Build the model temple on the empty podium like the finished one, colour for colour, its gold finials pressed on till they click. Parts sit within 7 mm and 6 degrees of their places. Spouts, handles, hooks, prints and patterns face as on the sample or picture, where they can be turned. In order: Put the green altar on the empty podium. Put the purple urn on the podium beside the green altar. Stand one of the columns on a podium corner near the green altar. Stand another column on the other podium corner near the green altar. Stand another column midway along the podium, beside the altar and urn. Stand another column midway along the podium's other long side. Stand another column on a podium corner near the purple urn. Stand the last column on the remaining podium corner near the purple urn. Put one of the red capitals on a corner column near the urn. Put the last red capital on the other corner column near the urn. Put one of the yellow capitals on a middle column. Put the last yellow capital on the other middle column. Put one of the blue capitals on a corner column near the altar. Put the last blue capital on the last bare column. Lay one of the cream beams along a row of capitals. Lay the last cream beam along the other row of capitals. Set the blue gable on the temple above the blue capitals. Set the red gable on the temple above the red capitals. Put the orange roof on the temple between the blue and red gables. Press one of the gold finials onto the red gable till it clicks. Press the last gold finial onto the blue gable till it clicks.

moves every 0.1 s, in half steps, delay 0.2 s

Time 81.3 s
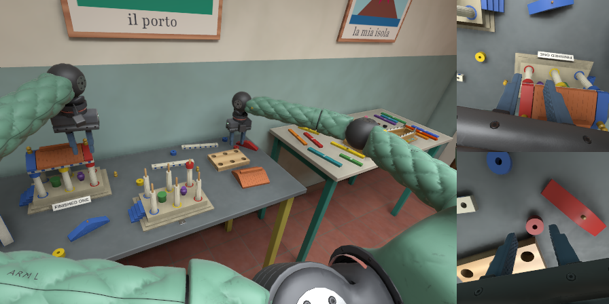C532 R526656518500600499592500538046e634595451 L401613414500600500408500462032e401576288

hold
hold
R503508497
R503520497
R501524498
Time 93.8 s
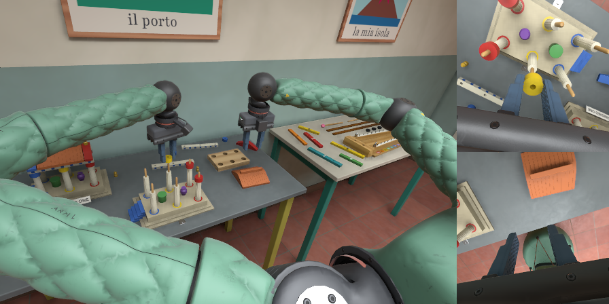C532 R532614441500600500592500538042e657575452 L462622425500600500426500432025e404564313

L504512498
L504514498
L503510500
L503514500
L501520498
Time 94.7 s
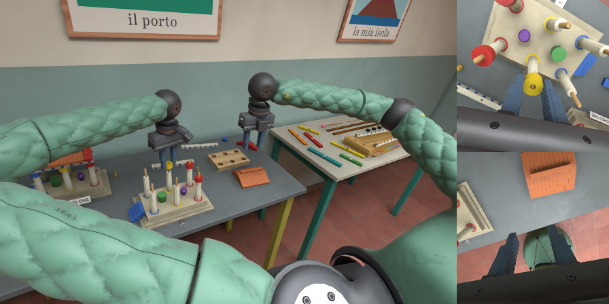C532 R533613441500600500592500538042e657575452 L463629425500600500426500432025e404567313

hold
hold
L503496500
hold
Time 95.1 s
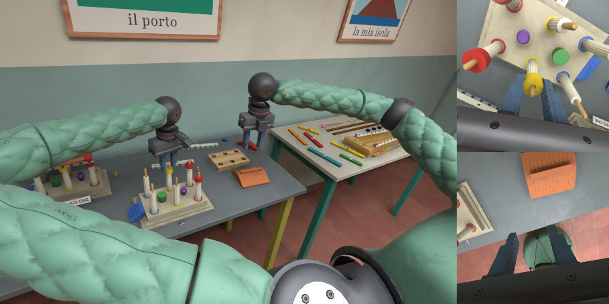C532 R533613441500600500592500538042e657575452 L462633425500600500426500432025e403568313

hold
hold
L503496497500500500521
hold
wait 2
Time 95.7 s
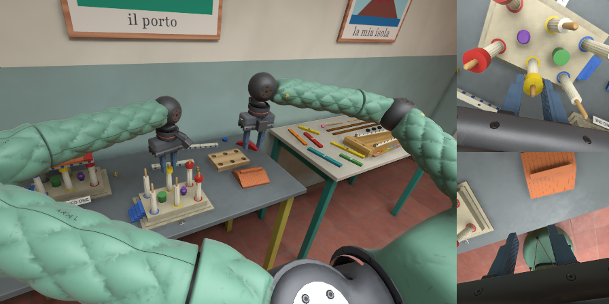C532 R533613441500600500592500538042e657575452 L463633425500600500426500432034e403568313

L501486498
L501470498500502500500e504488508
L496446492e503486500
L487422481500504500500e500486484
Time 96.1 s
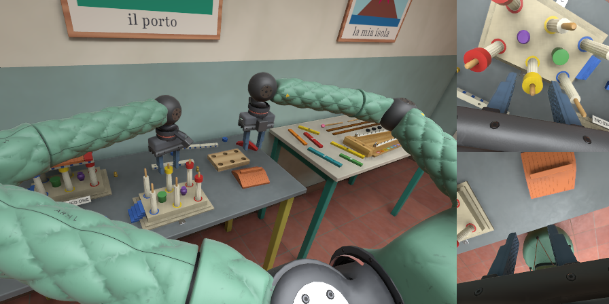C532 R533614441500600500592500538042e657575452 L462632425500600500426500432046e403568313

L470422464500504500500
L451446443502504501500
L435480428500504500500
L427506421500504500500
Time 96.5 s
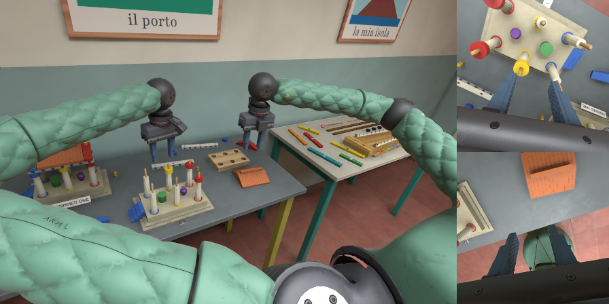C532 R533613441500600500592500538042e657574452 L458618420500600500425500434046e403566308

L429526423499504502500
L432538423499506502500
L434544427
L435544428500504500500
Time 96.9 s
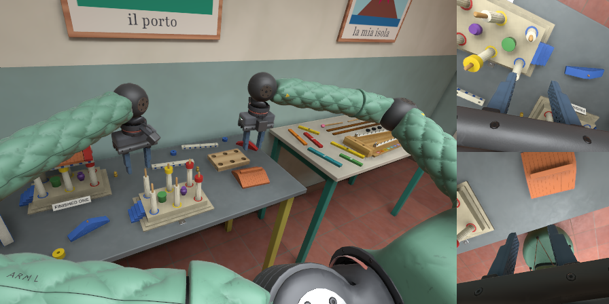C532 R533613441500600500592500538042e657575452 L442621403500600500422500437046e400577288

L435544428500504500500
L435546428500504500500
L432548425499504502500e518554422
L434548427499506502500e521556424
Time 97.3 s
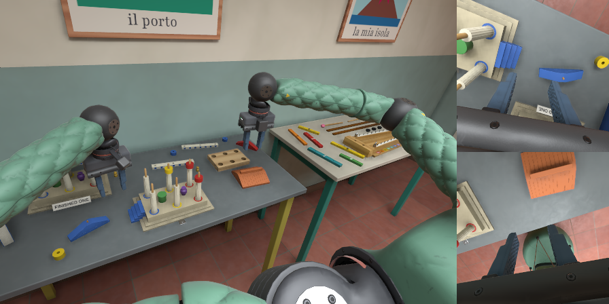C532 R533613441500600500592500538042e658575452 L428631388500600500420501440046e402590268

L435548428e523552431
L437550429500504500500e526546431
L437556429500504500500
L440556435499506502500
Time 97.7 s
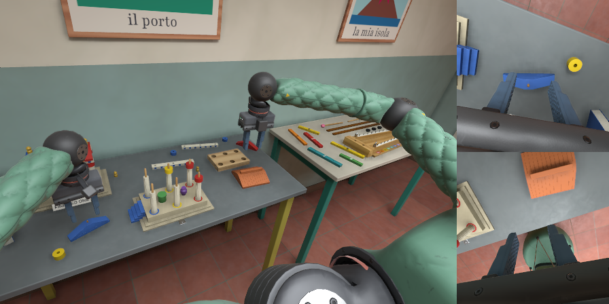C532 R533613441500600500592500538042e658575452 L414642373500600500418500442046e407602250

L452554445499504502500
L471544466502504501500e515516473
L484528482502504501500e507512488
L495510493
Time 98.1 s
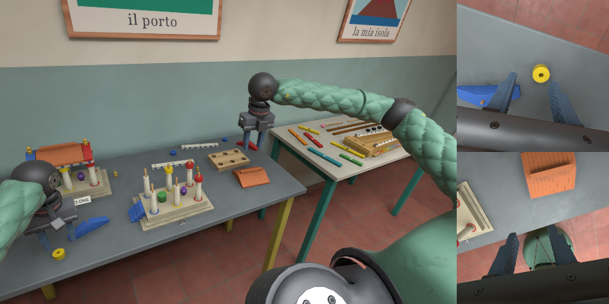C532 R533613441500600500592500538042e658575452 L402654361501600500416500445046e413610236

hold
hold
hold
L501508498
L501520498
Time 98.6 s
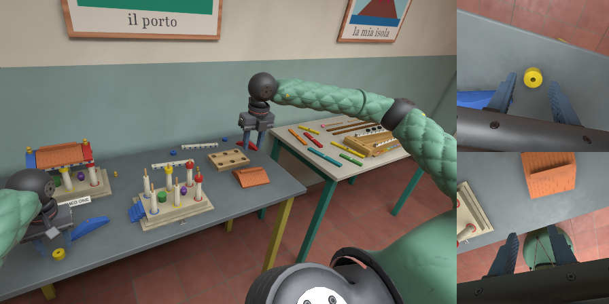C532 R533613441500600500592500538042e658575452 L401657359500600500416500446046e415612234

L501524498
L501518498
L503508500
hold
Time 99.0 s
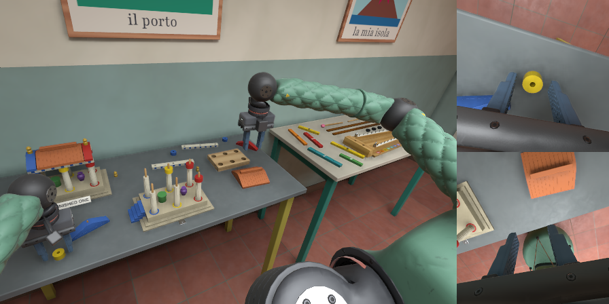C532 R533613441500600500592500538042e658575452 L400662359500600500416500446046e415611233

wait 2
L501496498500500500460
L501496498500500500460
L501496498500500500460
L503496497500500500460
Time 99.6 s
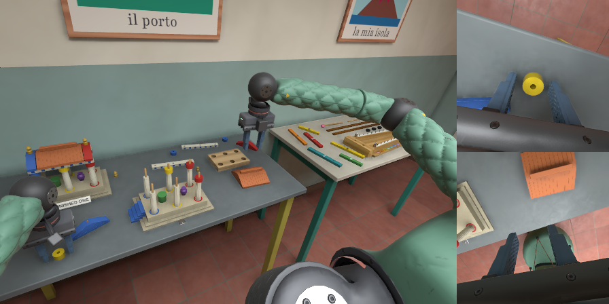C532 R533613441500600500592500538042e658575452 L400662359500600500416500446046e415611233

L503496497500500500490
L503498500500500500490
L503488500500500500490
L504472501e494500513
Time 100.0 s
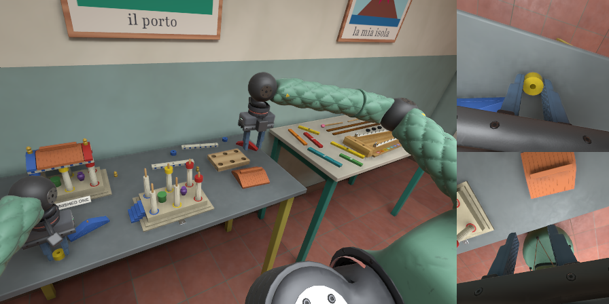C532 R533613441500600500592500538042e658575452 L400662359500600500416500446026e415611233

L515450507e490494518
L532430518e484486528
L550420531e477476543
L564422542e472472555
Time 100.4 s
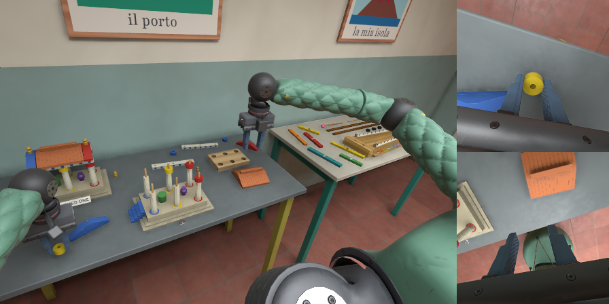C532 R533614441500600500592500538042e658575452 L402656360500600500416500446026e414611234

L573428547e470464564
L575438547e472460562
L577442548500500500500e471454572
L581444549
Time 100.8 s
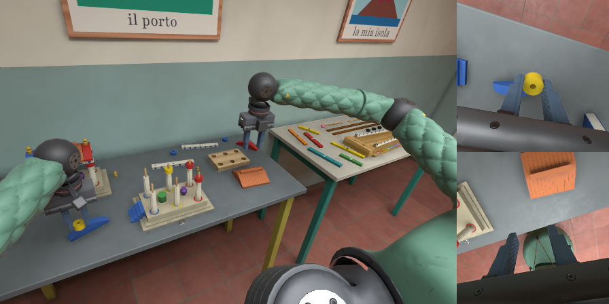C532 R533613441500600500592500538042e658575452 L416641369500600500416500446026e410606243

L583446551
L582444552
L583446553
L582448552
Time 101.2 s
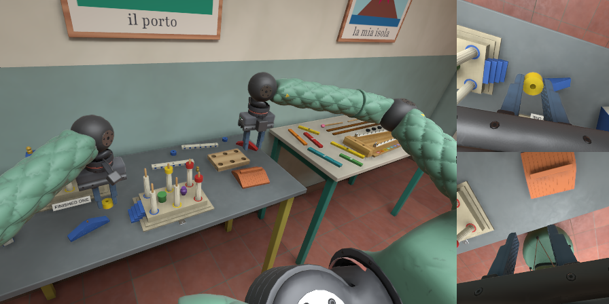C532 R533613441500600500592500538042e657575452 L432630380500600500416500446026e404597257

L582448552e490434590
L584450552e493430593
L586456553e497430594
L586466553e503436599
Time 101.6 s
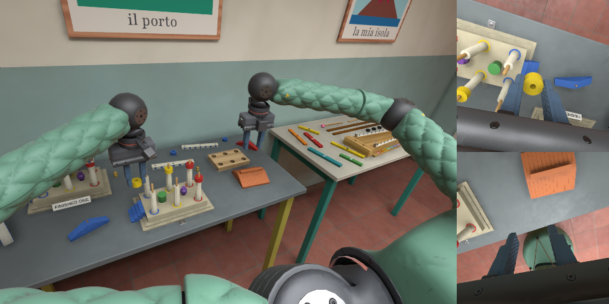C532 R533613441500600500592500538042e657575452 L449619392500600500416500446026e401585275

L582484552e507442594
L575510547
L556530533
L532540518
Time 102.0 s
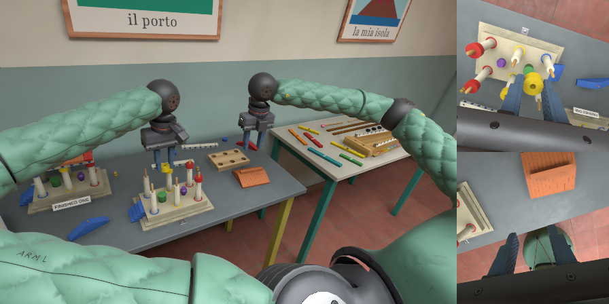C532 R533614441500600500592500538042e657575452 L467614403500600500416499446026e401571294

L512532505
L504514498
hold
hold
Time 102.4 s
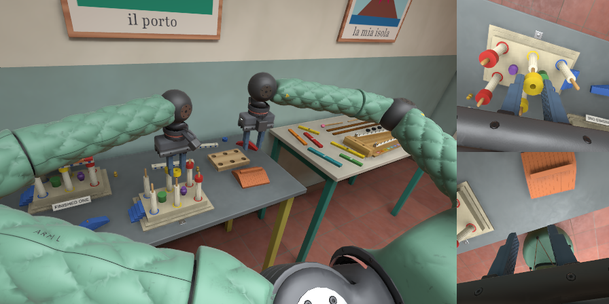C532 R532613441500600500592500538042e657575452 L472622407500600500416500446026e402568303

hold
hold
L500504500
L500512500
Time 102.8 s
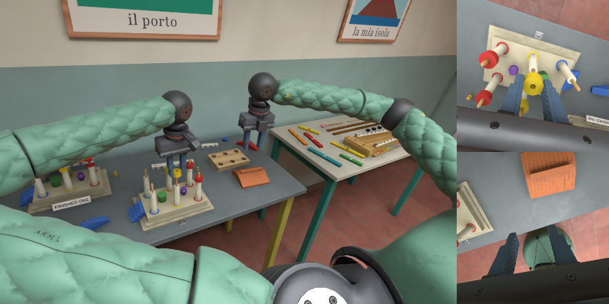C532 R533613441500600500592500538042e657575452 L473622407500600500416500446026e402569303

L501514498
L501512498
L503514500
L504520498
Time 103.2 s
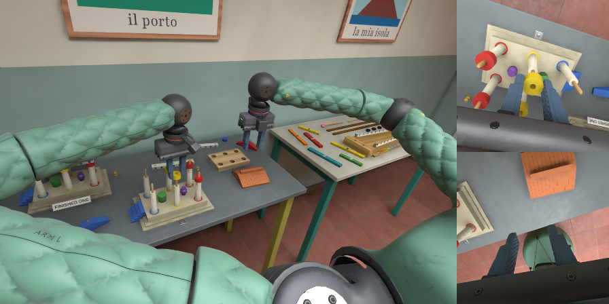C532 R533613441500600500592500538042e657575452 L472625407500600500416500446026e402569303

L503526497
L501528498
L501524498e501500508
L501514498
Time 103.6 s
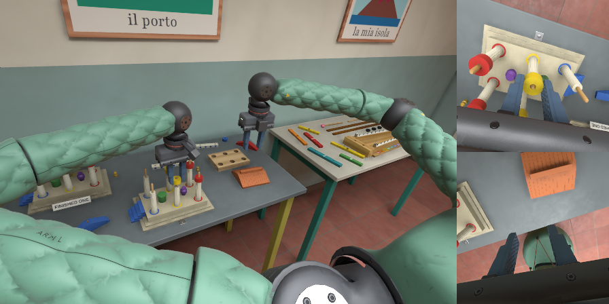C532 R533613441500600500592500538042e657575452 L472630407500600500416500446026e402571303

L501504498
hold
hold
L503498500500500500520
hold
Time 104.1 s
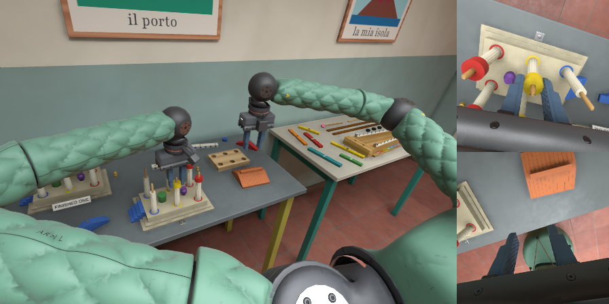C532 R533613441500600500592500538042e657575452 L472633407500600500416500446026e402571303

hold
L503496497
L503492497
L501478498
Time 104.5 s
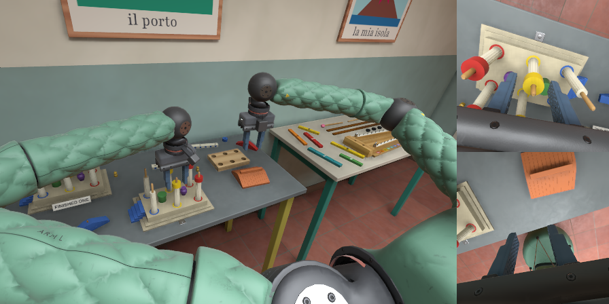C532 R533614441500600500592500538042e657575452 L472633407500600500416500446046e402571303

L502458501
L498434514
L496418533
L490430562e514458556
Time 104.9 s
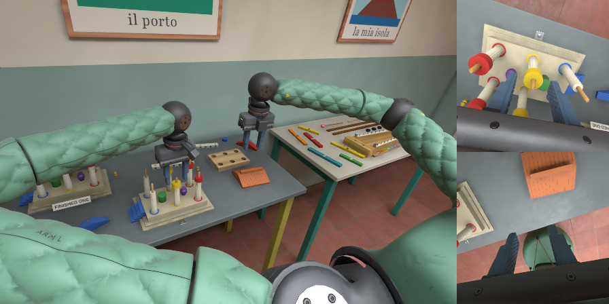C532 R533613441500600500592500538042e657575452 L472628408500600500416500446046e402570303

L484460588e518458575
L480492603e521470585
L478518604e522484589
L478534599e522492586
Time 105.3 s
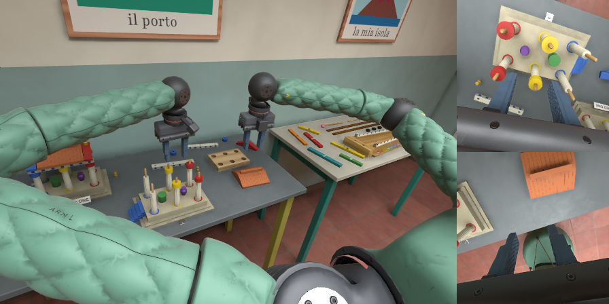C532 R533613441500600500592500538042e657575452 L469617423500600500416500446046e404563312

L479542597e524498587
L480546596e527504590
L481548598e530510592
L481548598e533512592
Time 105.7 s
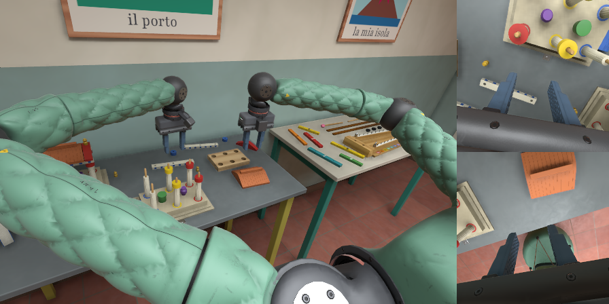C532 R533613441500600500592500538042e657574452 L464624444501600499416500446046e408560328

L481548598e535514592
L479548597e538518592
L479548594e541524591
L480552593e546530595
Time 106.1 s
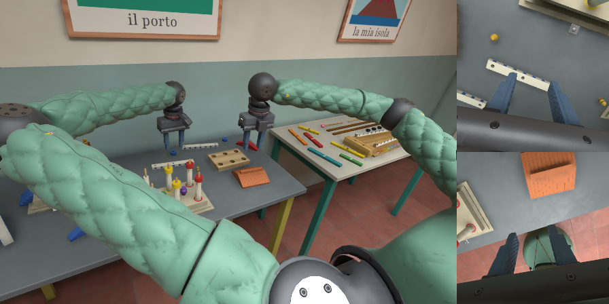C532 R533614441500600500592500538042e657574452 L460635465501600499416500446046e415561345

L482556594e548536592
L481556588e551540592
L483558580
L488552558
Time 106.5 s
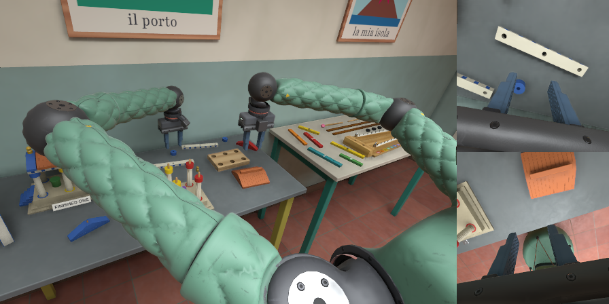C532 R533614441500600500592500538042e657574452 L455646485501600499416500446046e423565362

L493542533
L497522513
hold
hold
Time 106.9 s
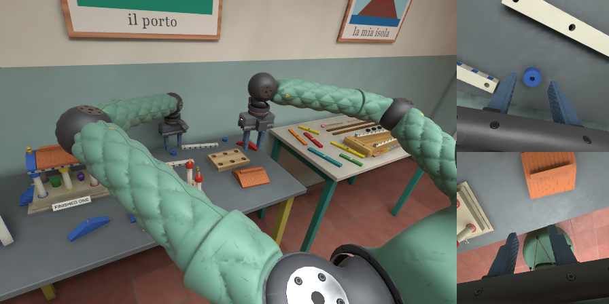C532 R533614441500600500592500538042e657574452 L453657496500600500416500446046e430572374

hold
hold
hold
hold
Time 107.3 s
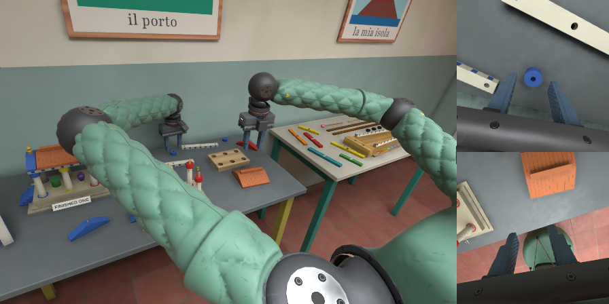C532 R533613441500600500592500538042e657574452 L453657497500600500416500446046e430572374

L501498498
hold
hold
hold
L503508497
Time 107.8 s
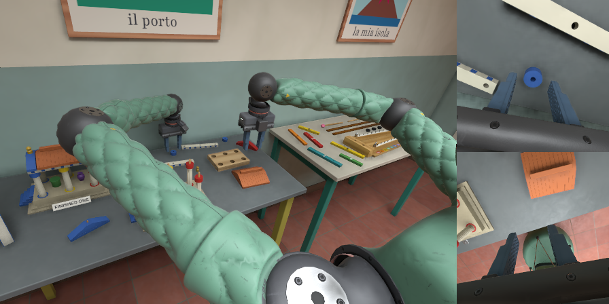C532 R533613441500600500592500538042e657574452 L453658497500600500416500446046e430573374

L503520497
L503524497
L501516498
L501506498
hold
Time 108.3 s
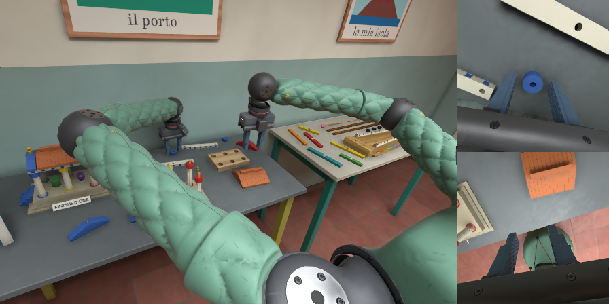C532 R533613441500600500592500538042e657574452 L453662496500600500416500446046e430575375

hold
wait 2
L501496498500500500460
L501496498500500500460
L501496498500500500460
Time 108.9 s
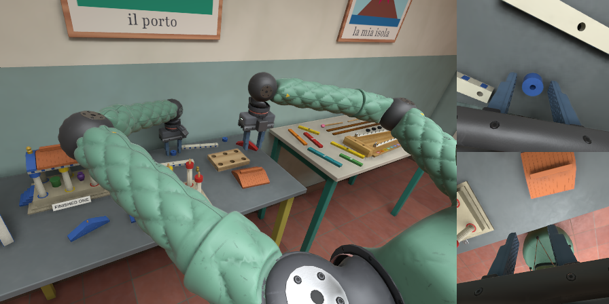C532 R533613441500600500592500538042e657574452 L453663496500600500416500446046e430575375

L503496500500500500471
Le515508520
hold
L501486496
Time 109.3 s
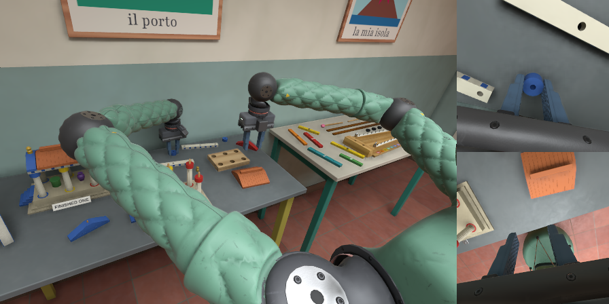C532 R533613441500600500592500538042e657574452 L453663497501600500416500446026e430575375

L500470490
L500450472
L497434441e475472461
L495430415
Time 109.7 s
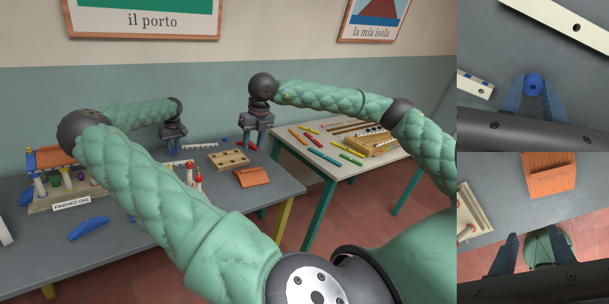C532 R533614441500600500592500538042e657574452 L452660495500600500416500446026e429574374

L494432404
L492442400
L493444398e462486424
L495446397e464488421
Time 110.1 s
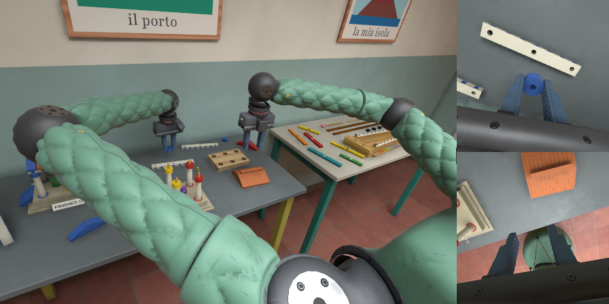C532 R533613441500600500592500538042e657574452 L451646478500600501416501446026e420567359

L494444394e465494417
L493446390e466500412
L493448393e471504416
L493450393e475506417
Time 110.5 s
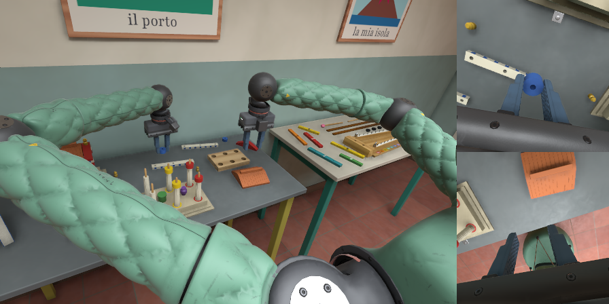C532 R533614441500600500592500538042e657574452 L449635456500600501416501446026e411564338

L493450393
L494454394
L493460396
L494474407
